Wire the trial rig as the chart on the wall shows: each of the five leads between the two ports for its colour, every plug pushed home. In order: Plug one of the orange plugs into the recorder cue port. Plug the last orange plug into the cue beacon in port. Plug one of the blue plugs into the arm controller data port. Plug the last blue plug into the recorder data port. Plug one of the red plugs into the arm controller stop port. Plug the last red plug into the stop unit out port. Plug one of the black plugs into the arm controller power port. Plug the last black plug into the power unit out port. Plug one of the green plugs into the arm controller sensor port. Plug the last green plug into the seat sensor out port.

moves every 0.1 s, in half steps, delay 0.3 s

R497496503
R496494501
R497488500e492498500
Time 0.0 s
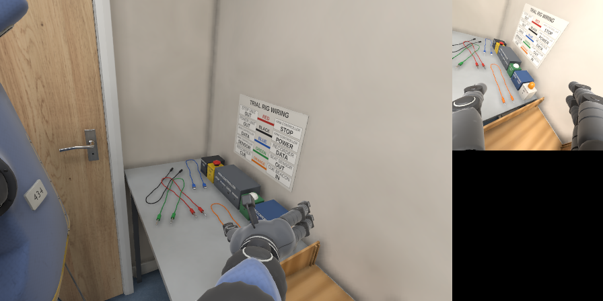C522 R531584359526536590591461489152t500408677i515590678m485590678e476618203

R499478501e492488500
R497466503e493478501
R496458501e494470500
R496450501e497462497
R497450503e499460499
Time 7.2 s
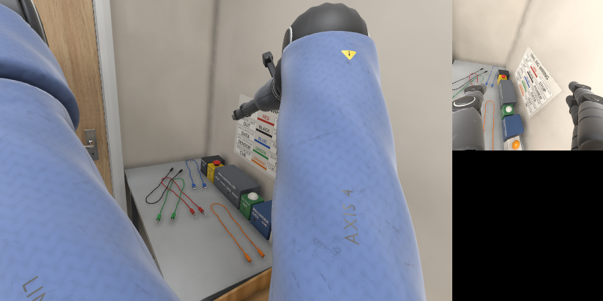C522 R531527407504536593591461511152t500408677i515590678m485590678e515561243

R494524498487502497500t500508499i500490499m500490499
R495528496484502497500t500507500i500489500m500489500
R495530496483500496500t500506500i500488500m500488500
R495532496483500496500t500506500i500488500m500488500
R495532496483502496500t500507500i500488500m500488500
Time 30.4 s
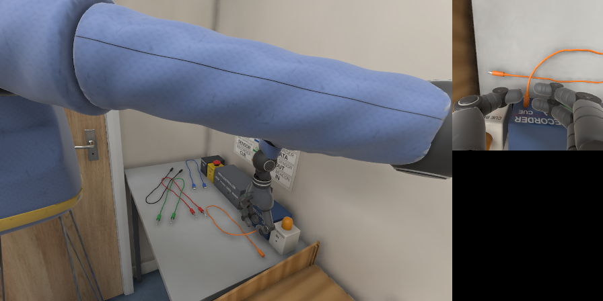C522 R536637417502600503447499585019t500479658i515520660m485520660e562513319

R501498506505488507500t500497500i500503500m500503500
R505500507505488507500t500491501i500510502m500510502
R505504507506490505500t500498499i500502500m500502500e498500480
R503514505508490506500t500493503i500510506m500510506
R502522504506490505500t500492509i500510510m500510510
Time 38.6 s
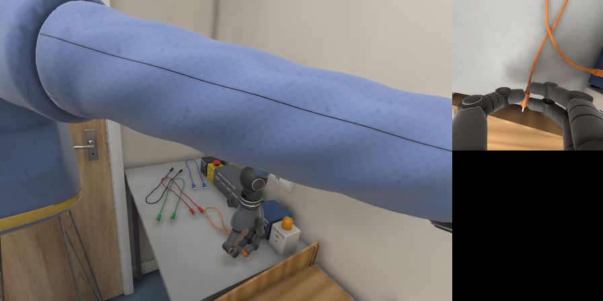C522 R527639393501600501570499572003t500485659i515510660m485510660e559517298

R515496507500430500500e502488501
R513500506500430500500
R516500505498430499500t500508495i500493496m500492496
R519500508501430498500
R523504513501430498500t500509495e502492504
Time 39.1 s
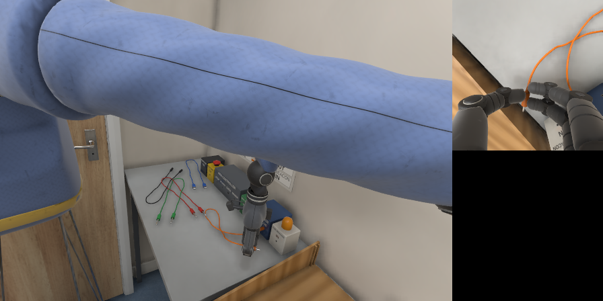C522 R532639394500600500502500600002t500485659i515510661m485510661e559514299

R527508514500432500500
R538512520500440500500t500510494i500492495m500491495
R545518524500450500500
R538516523500472497500t500511493i500491495m500490495
R527512517500492497500
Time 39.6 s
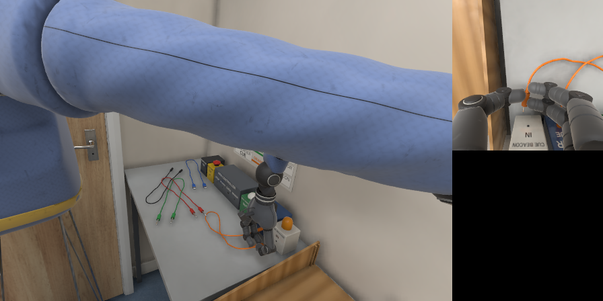C522 R541642399499600500444500583002t500485659i515510660m485510661e560513302

R512504510
Rt500513492i500490494m500489494
R497496500501500498500
hold
Rt500514491i500489493m500488493
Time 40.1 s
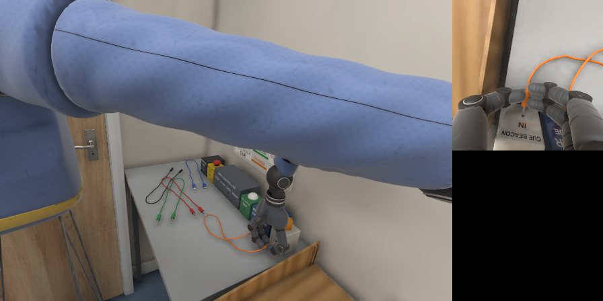C522 R546644402500600499437500578002t500485659i515509660m485510661e561514306

hold
hold
Rt500515491i500488493m500487493
hold
Rt500516489i500487492m500486492
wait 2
R499498502499502502500
R502498504499504502500
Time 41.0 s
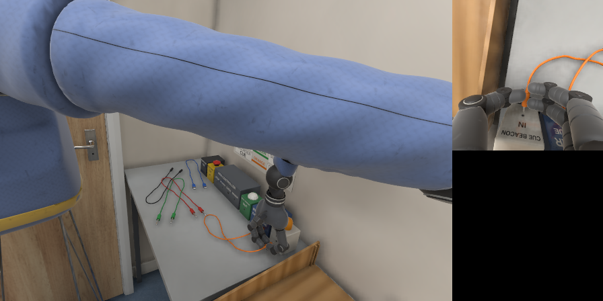C522 R546644402500600500437500578002t500486659i515509660m485510661e561514305

R504498508499506504500
R507498508
R508496506500502500500
R505496507
R505496507
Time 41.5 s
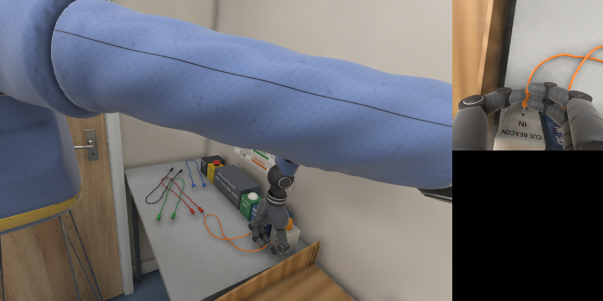C522 R548645403498600499440499580002t500486659i515509660m485510661e561515307

R506496505
R508496506
R509496508e502492507
R509496508e502492510
R511496509e501500506
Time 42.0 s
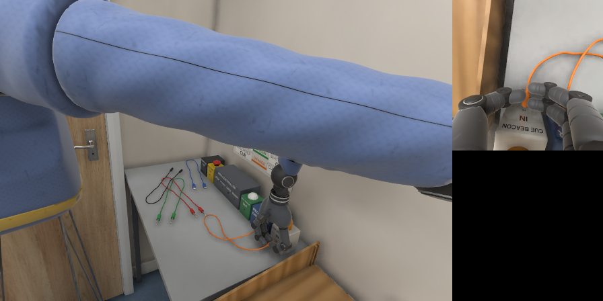C522 R549644404498600499440499580001t500486659i515509660m485510661e561515308

R512496510
R514496511
R516496513
R514496511
R497498500
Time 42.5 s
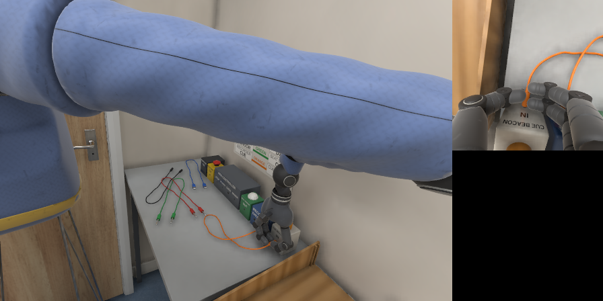C522 R551644405498600499440499580001t500486659i515509660m485510661e561514309

hold
hold
R499496502
hold
hold
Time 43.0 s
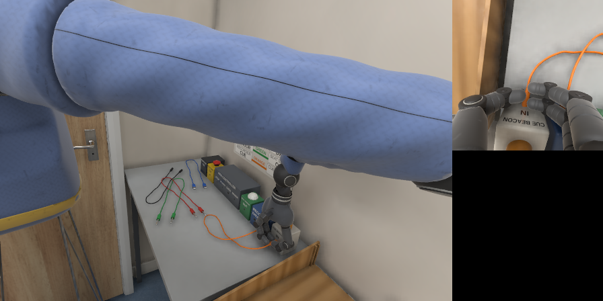C522 R551644406498600499440499580001t500486659i515509660m485510661e561514309

R497498500
R496498499
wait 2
Rt500515491i500488493m500487493
Rt500509495i500495496m500494496
Rt500501498i500502499m500502499
Rt500499499i500505499m500504499
Ri500505500m500504500
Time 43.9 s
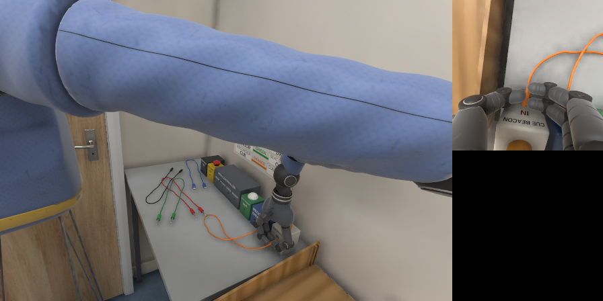C522 R551644405498600499440499580002t500486659i515509660m485510661e561514309

Rt500499500m500503500
R493486499t500495500i500505500m500505500
R488468496t500494500
R467458494500504500500i500504500m500505500
R437458495500510500500m500503500
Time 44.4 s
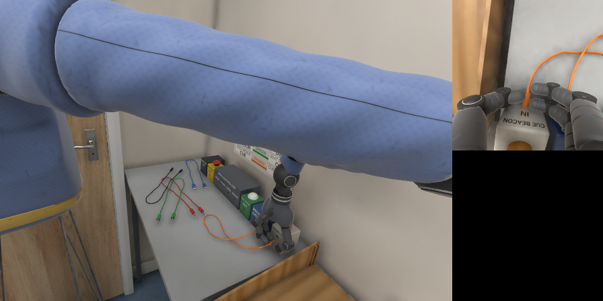C522 R551643405498600499440499580009t500484658i515515660m485515660e561514308

R424468518498518499500e504496527
R428486555497528500500i500501500e510502567
R435498584497534500500i500501500
R437500590500534500500i500501500e506502607
R438498589500536500500e503484611
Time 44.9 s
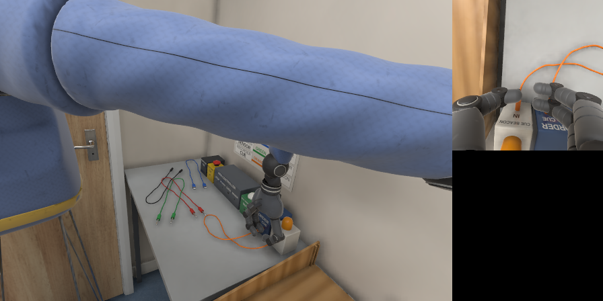C522 R536635410499600500452500588018t500479658i515519660m485520660e562511314

R437498588500536500500e497498608
R435498586500536500500t500499500i500501500m500501500e492518599
R435498586500536500500e488502604
R437500588500534500500e484484613
R438498589501534498500e479494606
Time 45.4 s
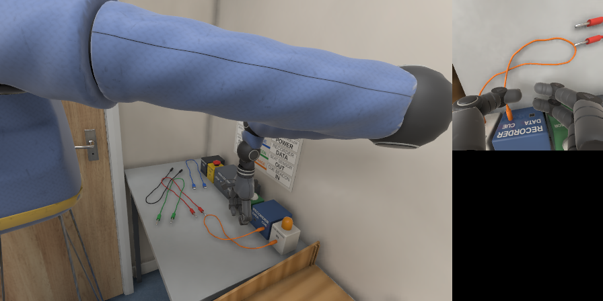C522 R521636432499600499481501598019t500478658i515520660m485520660e562512345

R437498588501536498500i500501500m500501500e476512594
R436500585501536498500
R436500585500536500500e467504594
R437498588500536500500e461484602
R438496589501534498500t500499501e456494598
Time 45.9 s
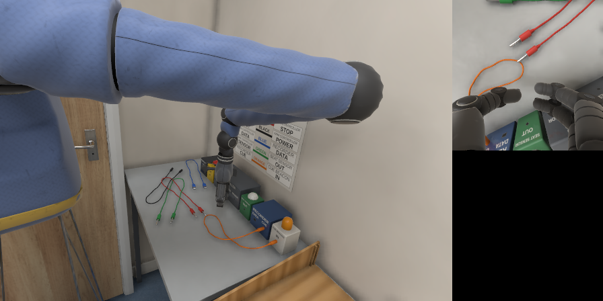C522 R504636456499600499515501599021t500478658i515521660m485521660e555512375

R437498588501534498500e455514587
R438500586501536498500t500499500e453526580
R438500586501536498500e450526578
R438502586501536498500i500501500m500501500e446526577
R437502588501534498500e441524576
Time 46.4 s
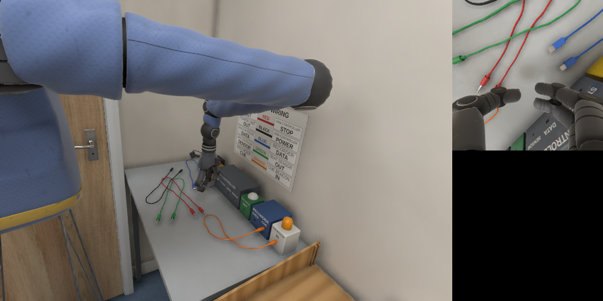C522 R487637481499600499548501588022t500477659i515521660m485521660e542513402

R448514571501528498500e449528559
R469528542503516500500
R487528516503506500500
R496514502
hold
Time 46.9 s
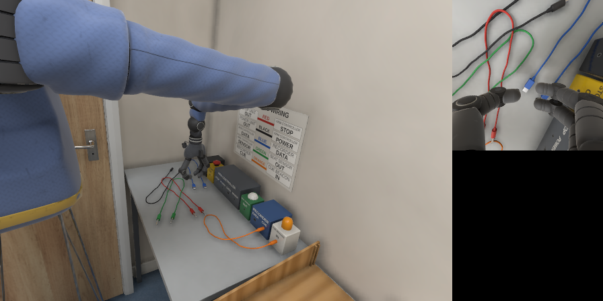C522 R472641503500600499573501569023t500477658i515522660m485522660e528520419

hold
hold
R503514497505504494500t500498500i500502500m500502500e505554478
R509532492509506489500e506598461
R508538491508504491500e501574473
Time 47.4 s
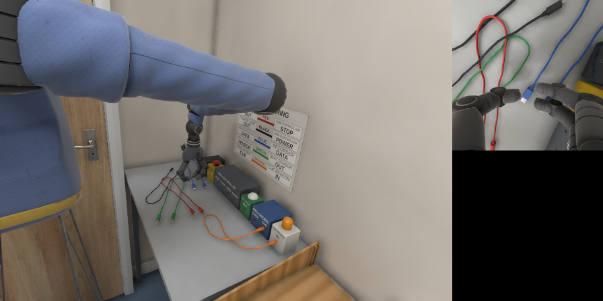C522 R471643503500600500573501568023t500477658i515522660m485522660e528521420

R504530495e498524493
R498518499e497498503
R497504500501500498500
hold
hold
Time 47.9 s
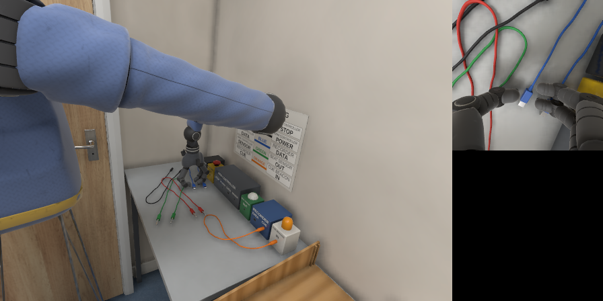C522 R473651502505600504575493566027t500475658i515524660m485524660e528534415

hold
hold
hold
R496500502
R497504500
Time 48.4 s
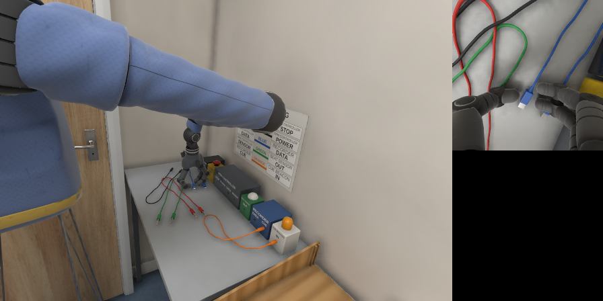C522 R474651502505600505575493566027t500475658i515524660m485524660e529534415

R497506500
R498506499
R498498499
R498496499
hold
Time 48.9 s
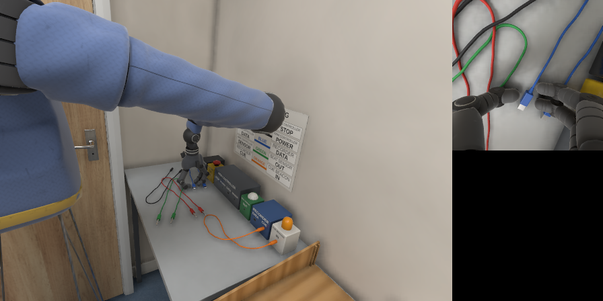C522 R473652502506600505575492566027t500475658i515524660m485523660e528534415

hold
hold
hold
hold
Rt500505500i500495500m500496500
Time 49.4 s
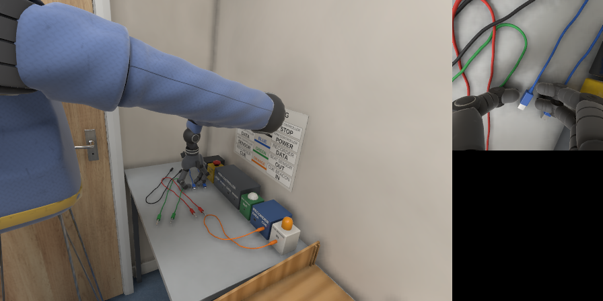C522 R474651502505600505575493566027t500475658i515524660m485524660e528534415

Rt500506500m500495500
Ri500495500m500495500
Rt500503500i500495500m500495500
Rt500502500i500495500m500495500
Rt500502500i500495500m500495500
Rt500503500i500495500m500495500
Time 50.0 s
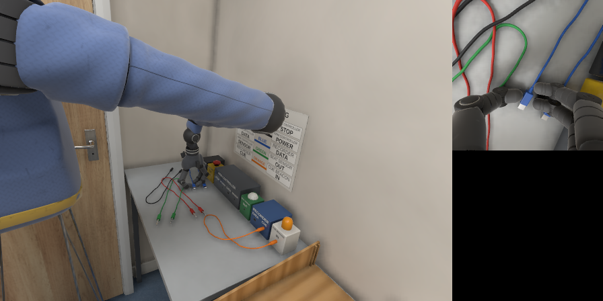C522 R473651502505600505575493566015t500481659i515518660m485518660e528534415

Rt500504500i500495500m500495500
Rt500499500i500498500m500499500
Rt500505497i500494497m500495498
Rt500512493i500490494m500490495
Rt500516490i500486492m500487492
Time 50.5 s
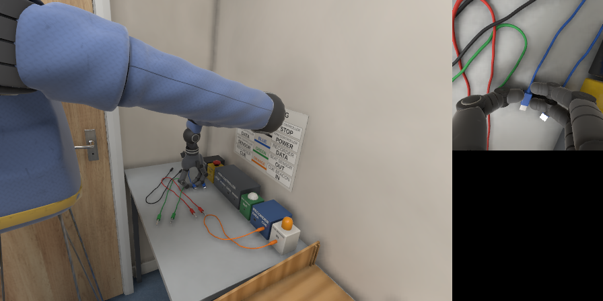C522 R474651502506600505575493566009t500482659i515514661m485514661e528534415

Rm500487493
hold
Rt500516491
hold
hold
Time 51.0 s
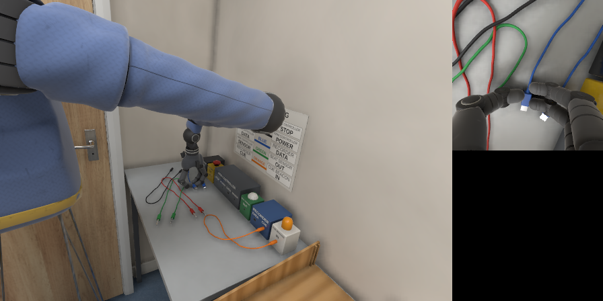C522 R473651502506600505575493566007t500483659i515511660m485513660e528534415

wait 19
R497474500e503508493
R495448496500498500500e507516485
R483434476500492500500e512514479
R471438453498480499500e519496477
R470462432498460499500e530452478
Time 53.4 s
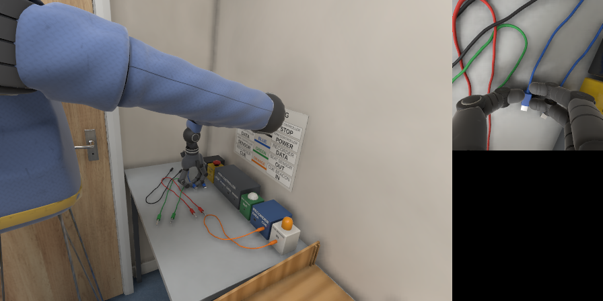C522 R473646502505600505575493566007t500484659i515512660m485513660e529536413

R476488419497442500500e536418481
R494500421494428501500e538432469
R514502432494418501500e536464455
R525502440496416502500e537474448
R530502444496416502500
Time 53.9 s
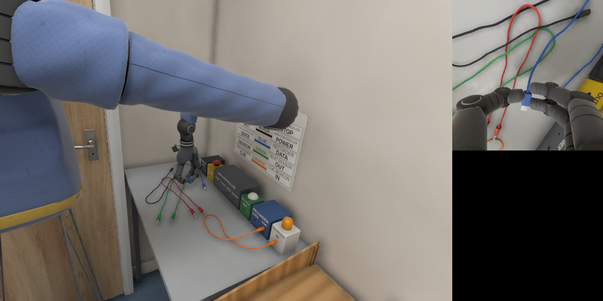C522 R468638486504600506547493588007t500484659i515511660m485513660e538523407

R539500452497416500500
R549500455497418500500
R568500470499430502500e532472441
R587504488499444502500
R591510509499464502500
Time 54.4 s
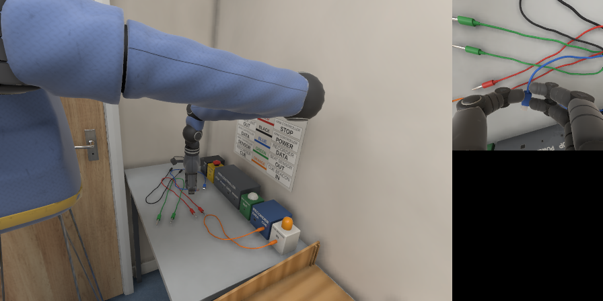C522 R477639471500600505469495595007t500484659i515511660m485513660e547517392

R585518522498482499500
R567518526500492497500
R541514523
R518506512
hold
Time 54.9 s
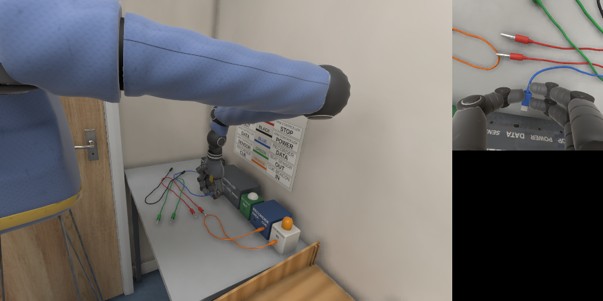C522 R500642471497600503436496577007t500484659i515511660m485513660e552513383

hold
hold
hold
hold
hold
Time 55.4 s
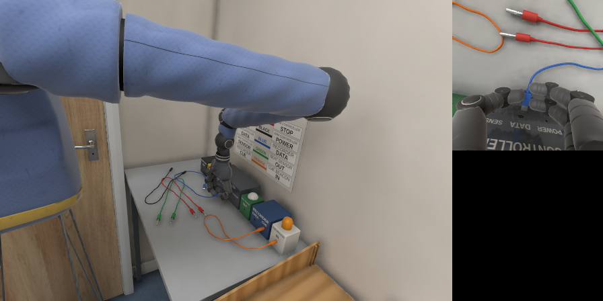C522 R504644473498600504436496576007t500484659i515511660m485513660e552514383

R500498503e498496506
R505498504498500499500
R509496505497500500500
R509496505
R509496505498502499500
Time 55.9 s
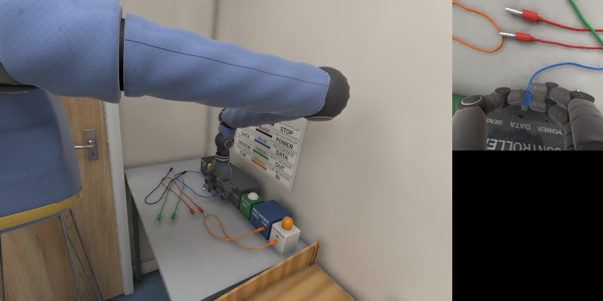C522 R505644473498600503436496576007t500484659i515511660m485513660e551513384

R507498503
R506498505
R505498507
R505496507
R505498504
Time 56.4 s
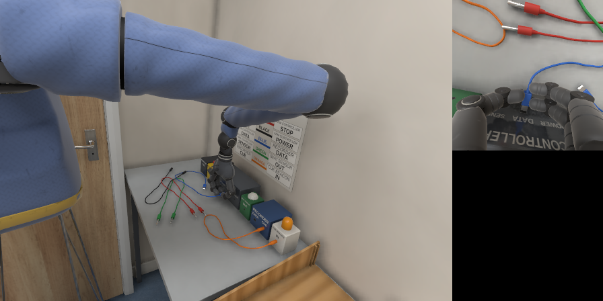C522 R508644474498600502436497577007t500484659i515511660m485513660e551513385

R508498506
R509498508
R508498506
R509496508
R512496510
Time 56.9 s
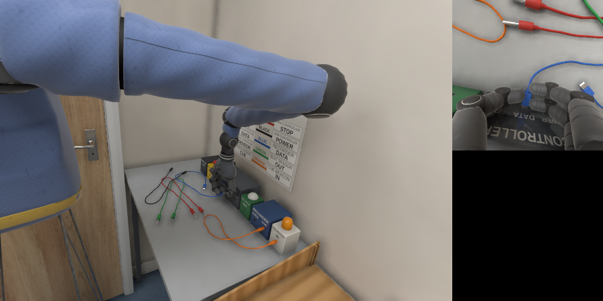C522 R510644476498600502436497577007t500484659i515512660m485514660e551513385

R514498511
R514498511
R516496513
R497498500500500500500
R497498500499498502500
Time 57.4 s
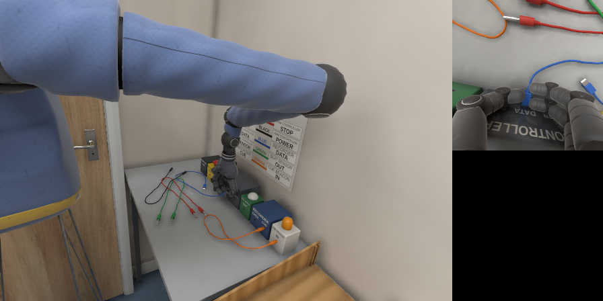C522 R511644476499600502437498578006t500484659i515511660m485514660e551513385

hold
hold
hold
hold
R497496500499496502500
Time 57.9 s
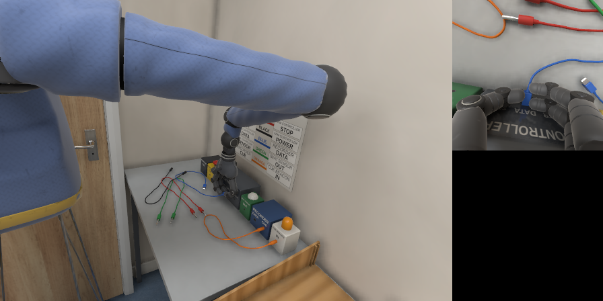C522 R511644476499600502437498578006t500484659i515511660m485514660e551513385

hold
R496498499
hold
hold
hold
Rt500515491i500488493m500487493
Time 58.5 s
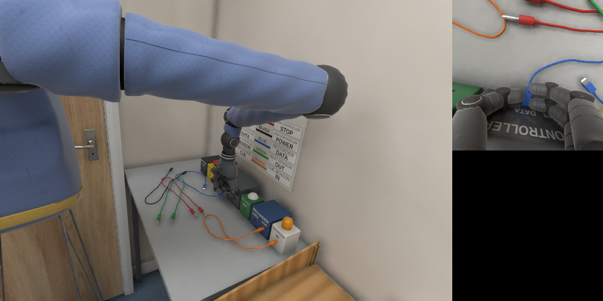C522 R511644476499600502437498578006t500484659i515511660m485513660e551513385

R497498500t500510495i500494496m500492496
R494490501t500500499i500503499m500501499
R491476498t500497500i500506500m500504500
R473462491t500493501i500510500m500508500
R447456486t500493500m500507500
R437466508502500501500t500494500i500507500m500506500e493488518
R446484551503502505500t500494500i500507500m500507500e480500543
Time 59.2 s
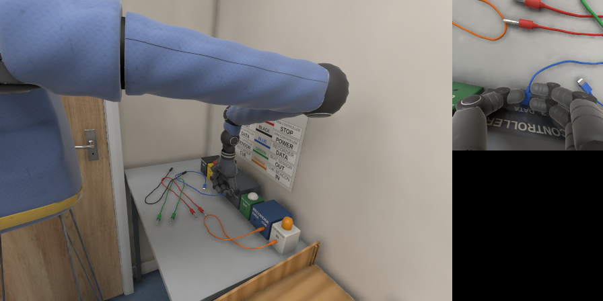C522 R507638475498600502436497577017t500479659i515519660m485519660e551511384

R456496583503502505500t500495500
R461500592503502505500t500491501i500509500m500509500
R460502591506502505500t500495500i500505500m500505500
R461500589507502503500t500491503i500510504m500510504
R462504585507502503500t500496500i500504500m500504500e463518555
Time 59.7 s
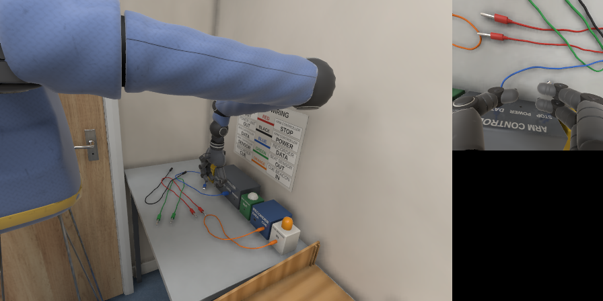C522 R495635490495600505438493578034t500471659i515528660m485527660e545511397

R463516581506502505500t500494505i500506507m500506507e460524555
R472530560505502504500t500492509i500504507m500505507e469530539
R487540528t500493509i500504507m500505507
R498530506t500494506i500505505m500505505
R497514497t500498502
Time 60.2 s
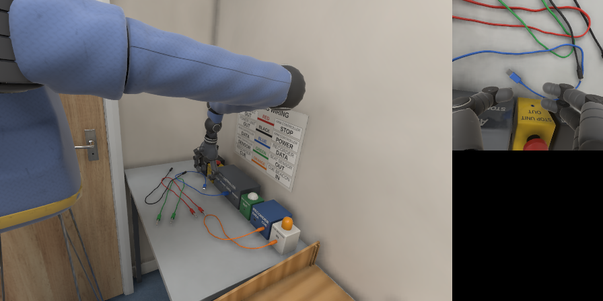C522 R485640512490599509440487579055t500460665i515538667m485538667e535517412

Rt500501500
Rt500501500
Rt500501499
R499504502
R497514503
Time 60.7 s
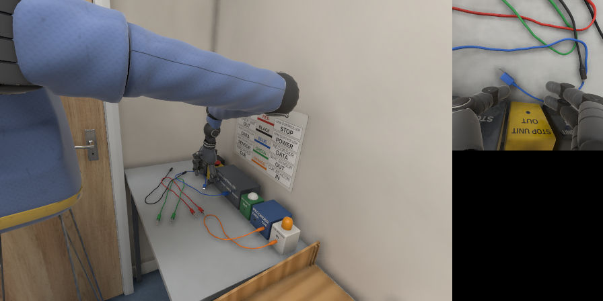C522 R485644513491599510440486579064t500456671i515543672m485543672e534520412

R486516504
R466506504t500499500
R452498502
R449498500
R450496501
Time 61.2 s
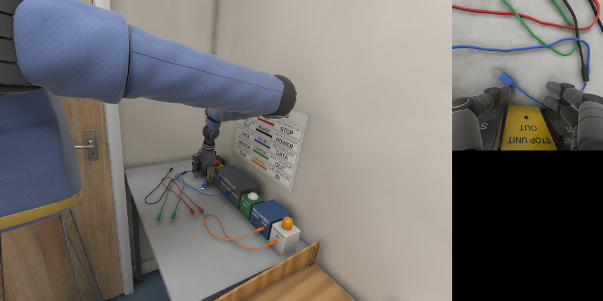C522 R481647514490599510440486579064t500456670i515543672m485543672e532522414

R453490501e486500517
R466480501t500504495i500495494m500495494e490488515
R483468499t500505498i500497499m500497499
R493464499t500509498i500494499m500494499
R500466500t500515496i500490499m500490499
